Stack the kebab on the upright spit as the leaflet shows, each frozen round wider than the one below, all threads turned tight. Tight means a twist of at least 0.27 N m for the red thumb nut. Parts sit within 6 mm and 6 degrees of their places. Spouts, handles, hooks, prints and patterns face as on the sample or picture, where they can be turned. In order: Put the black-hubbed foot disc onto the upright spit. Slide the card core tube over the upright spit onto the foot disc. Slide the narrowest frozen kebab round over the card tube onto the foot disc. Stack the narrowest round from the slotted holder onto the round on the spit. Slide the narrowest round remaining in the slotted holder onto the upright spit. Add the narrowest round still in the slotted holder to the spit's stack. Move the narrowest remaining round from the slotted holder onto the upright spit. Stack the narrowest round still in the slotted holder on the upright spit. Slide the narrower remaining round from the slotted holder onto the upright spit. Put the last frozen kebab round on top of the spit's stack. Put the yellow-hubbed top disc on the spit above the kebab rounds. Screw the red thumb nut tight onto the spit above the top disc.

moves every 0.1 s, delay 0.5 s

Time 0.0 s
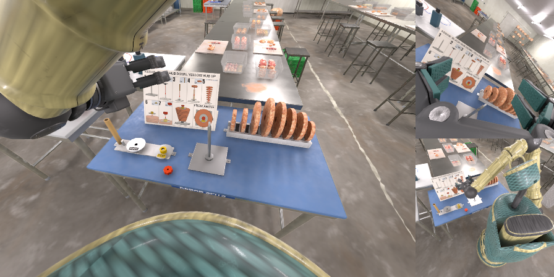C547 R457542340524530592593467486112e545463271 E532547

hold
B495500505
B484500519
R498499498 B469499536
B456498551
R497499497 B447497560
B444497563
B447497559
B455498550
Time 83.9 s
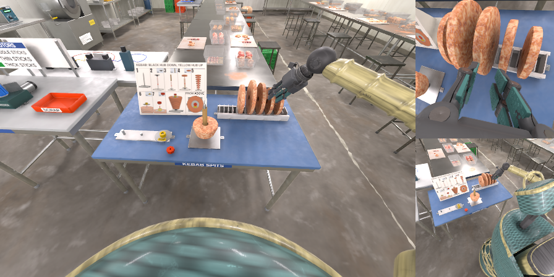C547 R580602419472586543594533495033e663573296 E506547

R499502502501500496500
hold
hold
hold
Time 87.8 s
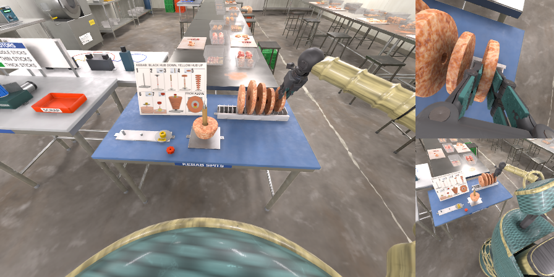C547 R597608434501589545600502494020e657571305 E506547

R480466472498496518500
R473470476498495519500
R466474478498495519500
R460479481499496519500
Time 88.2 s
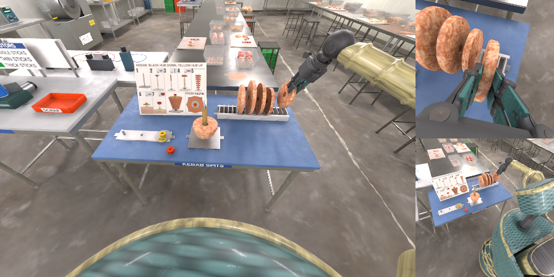C547 R599592421482590540598521497020e663567296 E506547

R455483484499496519500e500511501
R451488486499495519500e498515505
R448492487499495519500
R446496489499496519500
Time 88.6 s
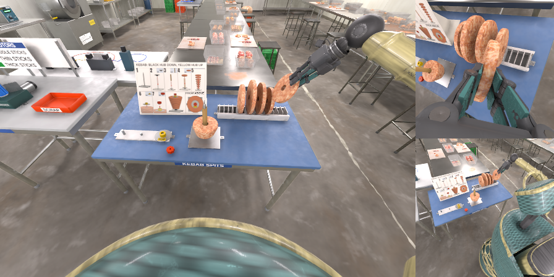C547 R590578409457583535589546502020e667567288 E506547

R444499490498497519500
R443504491498497519500
R443507492498497518500e491527514
R445509492498497518500
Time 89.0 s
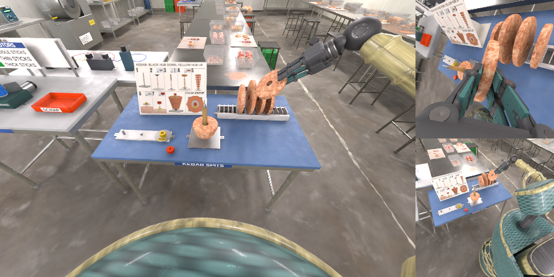C547 R571572403434569530573568506020e668571288 E506547

R445512492498498518500
R446515492497499518500
R447517491497499518500
R451520492497500518500
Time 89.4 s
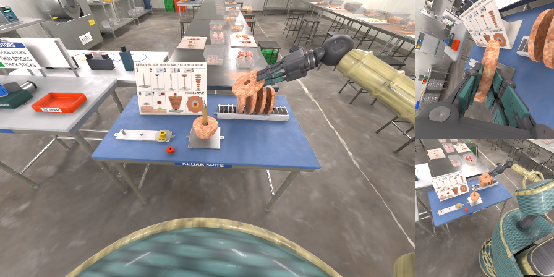C547 R548572398416549525552585507020e666578292 E506547

R456522492496501518500
R467520493497501514500
R478517495498501509500
R490509497
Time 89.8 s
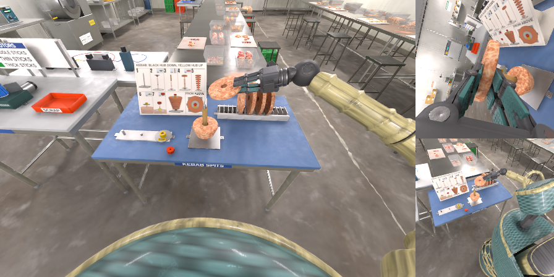C547 R525578395406527521529596504020e661590299 E506547

R496503498
R499500499500500501500
hold
hold
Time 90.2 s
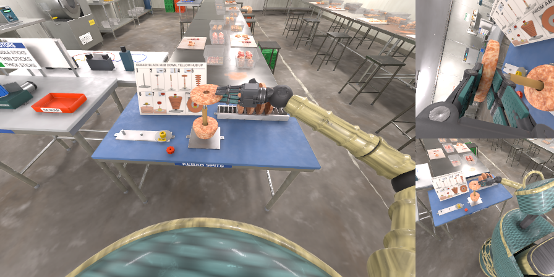C547 R509586392402507521507600500020e654607303 E506547

R499507499
R499516499
R499523500
R499524500
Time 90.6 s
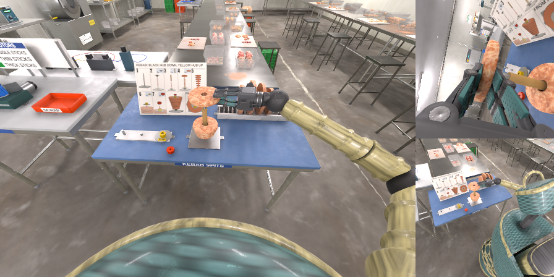C547 R507588392402505521505600499020e653610303 E506547

R499523500500500501500
R500521500
R500523500
R500528500
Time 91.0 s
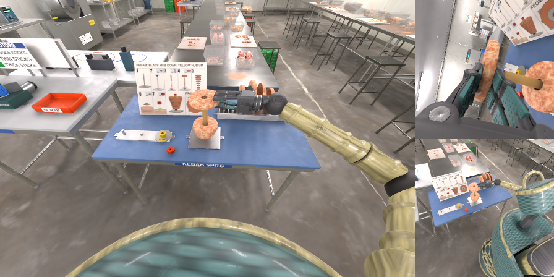C547 R507593392402505521505600499020e652612302 E506547

R500533500
R500534499
R499526499
R499517500
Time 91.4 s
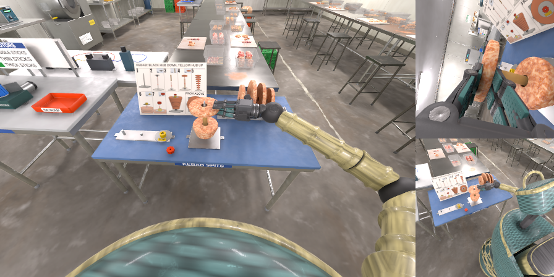C547 R507603392402505521505600499020e651619300 E506547

R499507500
R499502499
hold
hold
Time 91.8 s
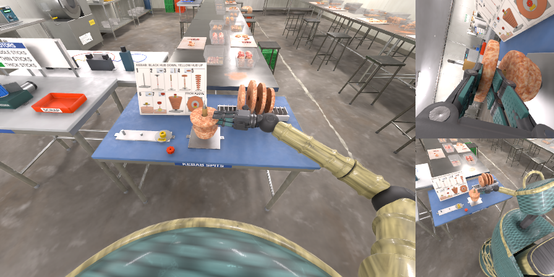C547 R507617392402505521505600499020e649628297 E506547

R500499500500500500513
hold
hold
hold
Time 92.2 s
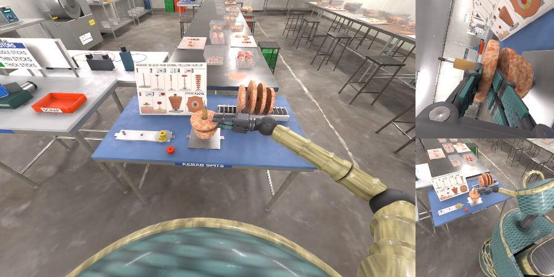C547 R507621392402505521505600499020e649630296 E506547

hold
hold
hold
R505501498
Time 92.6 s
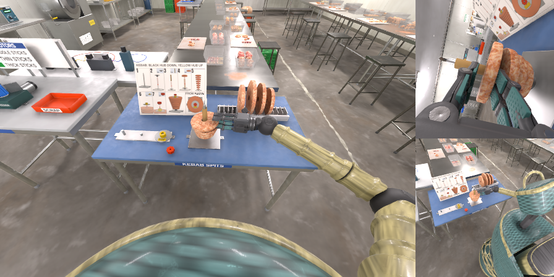C547 R507620392402505521505600499033e649630296 E506547

R511501497
R513502497
R512504497
R511507498
R512509498
R514506498500500497500
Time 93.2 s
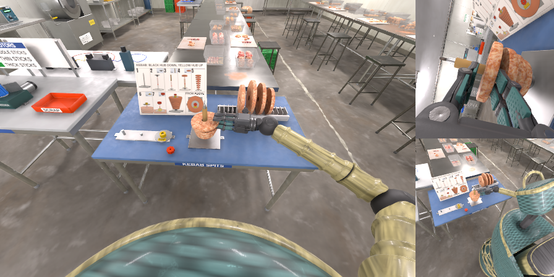C547 R509621391402505521505600499033e649630295 E506547

R514499499501501492500
R515495503501502487500e517465502
R517493507501502483500
R520491511501502481500
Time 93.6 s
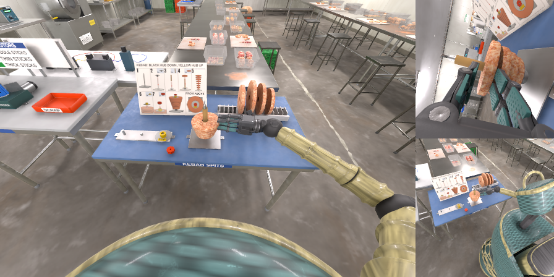C547 R514623390402505521505600499033e651631291 E506547

R523487514502503481500
R527484516502503481500
R531482517502503480500
R533481518501503480500
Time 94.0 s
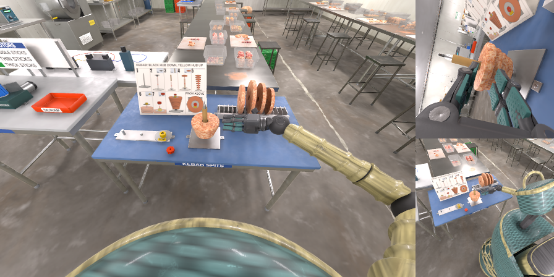C547 R520622391404518524518598500033e656623290 E506547

R535480519501503481500
R538479519502503481500e503470502
R540479519502503481500e501473503
R541480520502503481500e499473505
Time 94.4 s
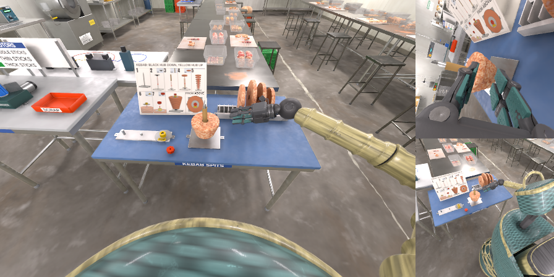C547 R531616397414542528544590501033e662602293 E506547

R540482520502503481500e499475504
R539485520502503481500e498478505
R538487521503503480500e496479507
R534491521503503480500e493483511
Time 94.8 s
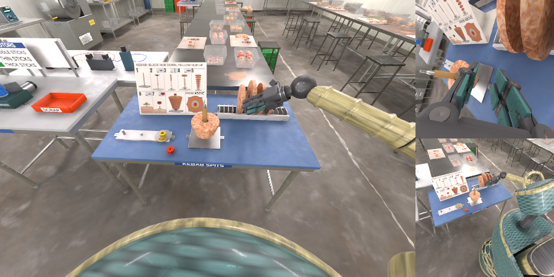C547 R547608405430564533568574501033e664586295 E506547

R530493521502503481500e491482513
R526498520502503481500e490484514
R522500520502502480500
R516503517502502481500
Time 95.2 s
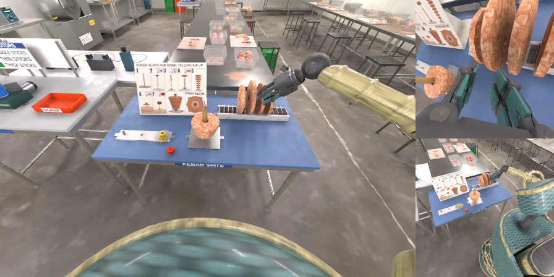C547 R565601414452579539585552500033e663576296 E506547

R511505515502502482500
R505506511502502485500
R502506507502501489500
R499504503501500494500
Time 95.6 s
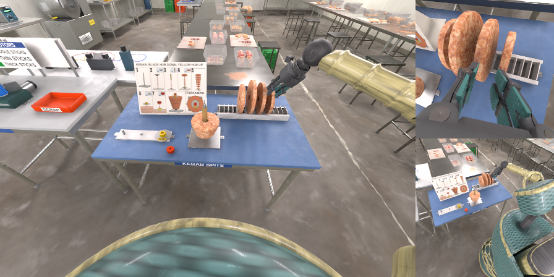C547 R578598423477587543596527497033e660568301 E506547

hold
hold
hold
hold
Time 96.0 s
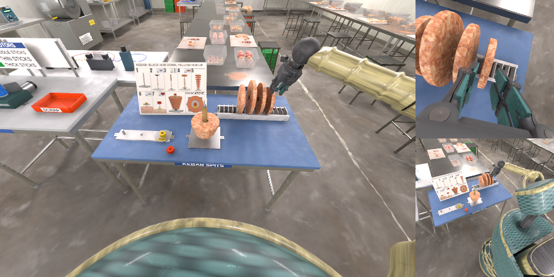C547 R583600429500589546600503494033e655563307 E506547

hold
R499501500
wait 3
R500507502
R500515506
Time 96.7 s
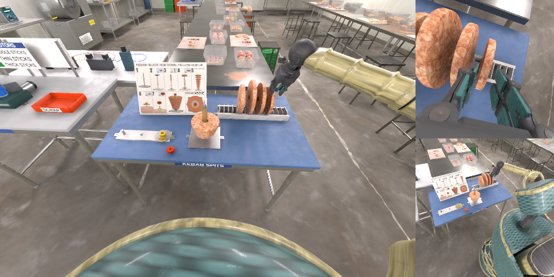C547 R583600430502588547600500494033e654563308 E506547

R500521510
R501521511e497511505
R500517508e497511505
R500512506
